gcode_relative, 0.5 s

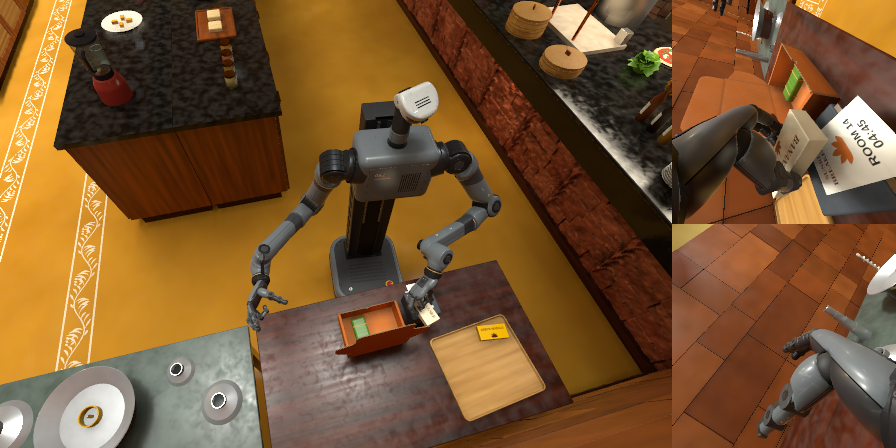R 504 -490 270, 77 62 15, 62 -78 7, 96, tips 17 -13 122, 29 106 123, 6 107 125, -13 40 67. L 502 66 125, 55 21 -81, -33 94 2, 52, tips 17 -12 124, 27 -80 125, 6 -80 124, -13 -42 57. Base. Camera 882 -341 1419, -52 9 -85, 13 99 2

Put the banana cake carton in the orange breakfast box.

T2 G91 G1 X18.6 Y-102.7 Z-3.9 A-0.2 B0.2 C-11.6 S37.4
